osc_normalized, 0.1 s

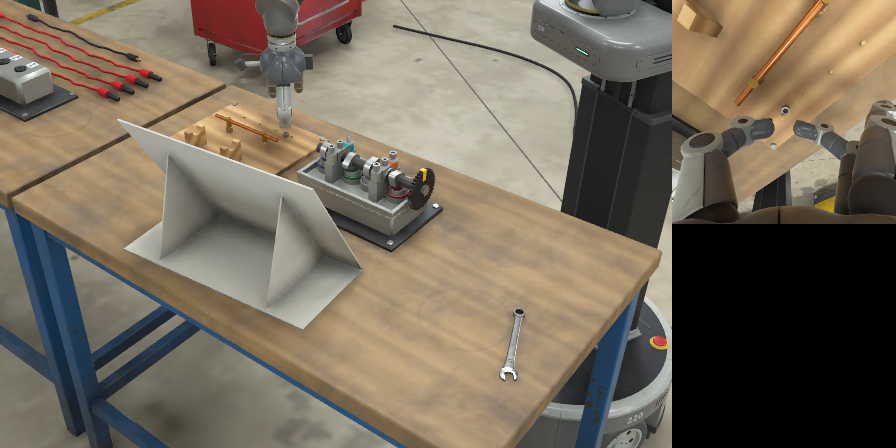R 595 -351 861, 0 0 -100, -41 -91 0, 22, tips 0 -24 158, 30 116 164, 0 22 160, -30 124 157. Base. Camera 1258 1239 1803, -36 -73 -58, -89 45 -1

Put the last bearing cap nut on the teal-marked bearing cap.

[0.000, -0.007, -0.019, 0.000, 0.000, 0.000, 0.70, 0.000, 0.000, 0.000, 0.000, 0.000, 0.000, 0.000, 0.000, 0.000, 0.000, 0.000, 0.000, 0.000, 0.000, 0.000]
